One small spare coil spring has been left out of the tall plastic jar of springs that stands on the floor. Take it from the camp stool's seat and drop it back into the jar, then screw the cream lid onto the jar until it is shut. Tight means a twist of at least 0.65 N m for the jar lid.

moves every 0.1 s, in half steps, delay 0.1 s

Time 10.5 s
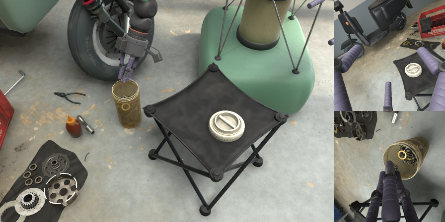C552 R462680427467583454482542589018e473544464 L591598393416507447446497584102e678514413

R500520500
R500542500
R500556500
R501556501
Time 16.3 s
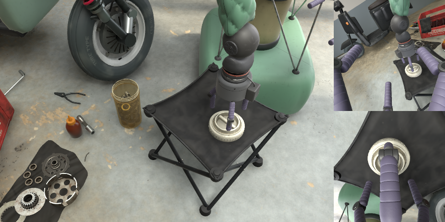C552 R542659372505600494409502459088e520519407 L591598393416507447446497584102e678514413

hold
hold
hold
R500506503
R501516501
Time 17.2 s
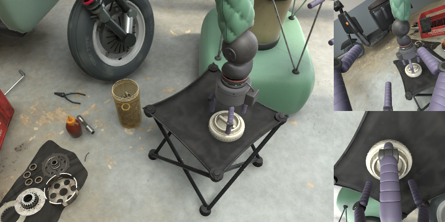C552 R542664372505600494409502459088e521523407 L591598393416507447446497584102e678514413

R500516500
hold
hold
R500498503500500500467
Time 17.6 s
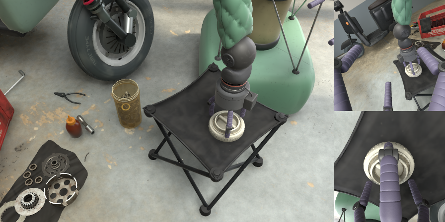C552 R542668372505600494409502459088e521527407 L591598393416507447446497584102e678514413

R500498503
hold
hold
hold
hold
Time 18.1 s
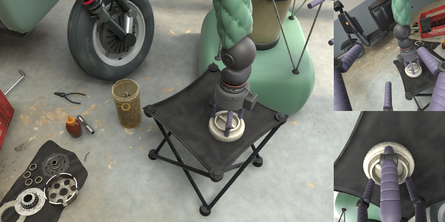C552 R542668372505600494409502459070e521527407 L591598393416507447446497584102e678514413

hold
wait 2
R501488501
R500474503
R493450507500502500500
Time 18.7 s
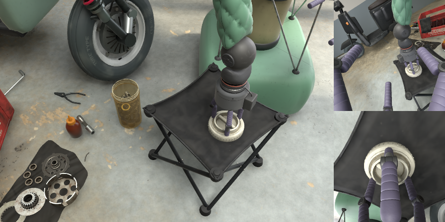C552 R542668372505600495409502459069e521527407 L591598393416507447446497584102e678514413

R480432514500506500500
R453428532500512500500
R425436552503518500500
R402458569503524500500
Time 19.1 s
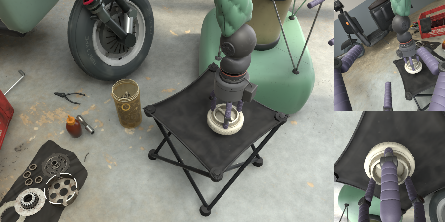C552 R539659373505600494408502462069e518518408 L591598393416507447446497584102e678514413

R391476577506528500500
R385492580506530500500
R384496581504530501500
R382498580504530501500
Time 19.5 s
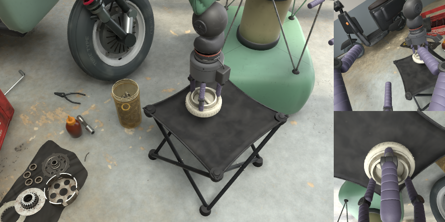C552 R525654383504600495404503473069e504511415 L591598394416507447446497584102e678514413

R385498580504530501500
R384498578504530501500e428498566
R384500578503530503500e431496569
R382500580503530503500e431502567
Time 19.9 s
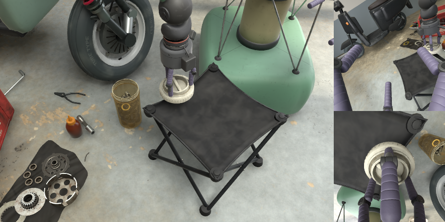C552 R506654396503600497401503490069e491510425 L591598393416507447446497584102e678514413

R385500580503530503500e431498564
R385504580504530501500e431502561
R385510577503532503500e435512560
R388526577503532503500e439528558
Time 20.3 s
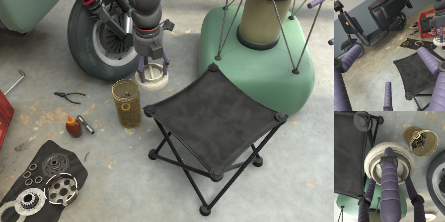C552 R485655410502600498400502509069e480510436 L591598393416507447446497584102e678514413

R395544573503530503500e447546554
R408568563503530503500e458570546
R425588549501528501500e472592538
R453600532501524501500
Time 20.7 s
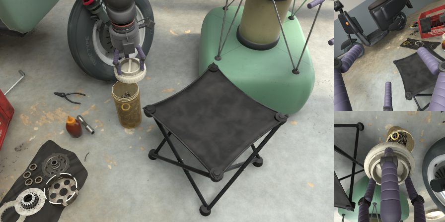C552 R467661422501600499403501526069e470516445 L591598394416507447446498584102e678514413

R473596515500516503500
R490576507
R496552501500504503500
R499528501
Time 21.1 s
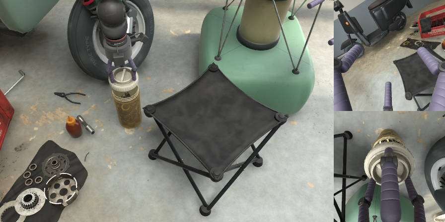C552 R461677426500600500407500537069e469532448 L591598393416507447446497584102e678514413

hold
hold
hold
hold
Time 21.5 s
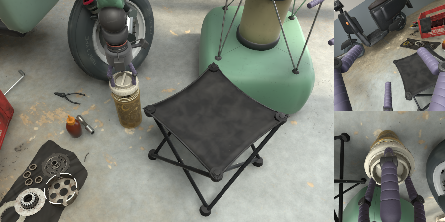C552 R461681426500600500407500537069e470536448 L591598393416507447446498584102e678514413

R503502497
R504508496
R504512496
R503516497
R503516500
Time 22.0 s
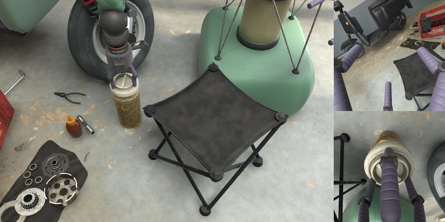C552 R461682425500600500407500537069e471537448 L591598393416507447446497584102e678514413

R501518501
R501516501
R500516500
R503514500
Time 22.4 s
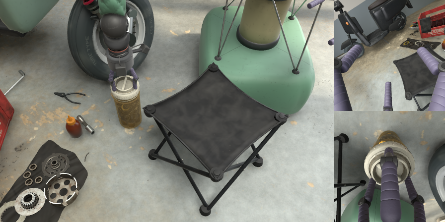C552 R462686425500600500407500537069e472541448 L591598393416507447446497584102e678514413

R503512500
R501506501
hold
hold
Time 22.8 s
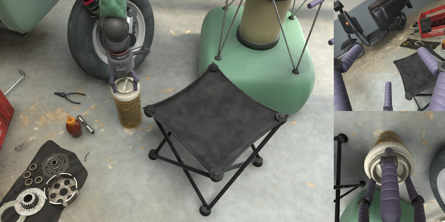C552 R462688425500600500407500537069e473543448 L591598394416507447446497584102e678514413

R504506501500508500500
R506510503500522500500
R507512502500560500500
R508512503499598501500
